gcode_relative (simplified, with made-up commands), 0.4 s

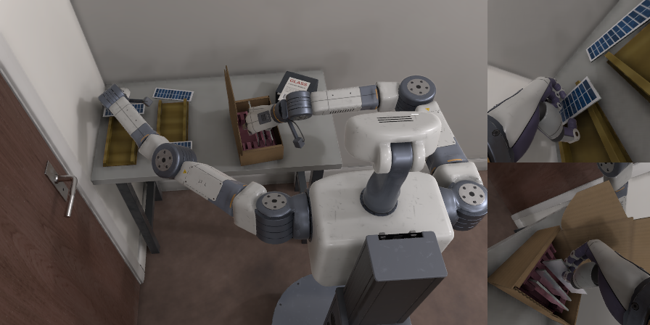R 486 243 885, 50 10 -86, -19 98 1, 0, tips 14 41 124, 23 54 125, 6 54 125, -10 43 56, -22 42 51. L 654 701 817, 3 21 -98, -100 0 -4, 27, tips 16 -18 107, 16 -76 107, 6 -44 70, -10 -40 62, -21 -39 56. Base. Camera -432 289 2049, 56 0 -83, -5 -100 -4

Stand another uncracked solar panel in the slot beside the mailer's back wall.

T1 G91 G1 X-4.4 Y0.1 Z-5.9 A-0.2 B0.5 C0.0 S0.0
T2 G91 G1 X0.6 Y0.2 Z2.3 A0.0 B0.0 C0.0 S12.5
T2 M100 (index) 0.3 -0.2 1.1
T2 M100 (middle) 0.0 -0.1 -3.6
T2 M100 (ring) 0.1 -0.9 -3.2
T2 M100 (little) -0.8 -0.5 -3.0
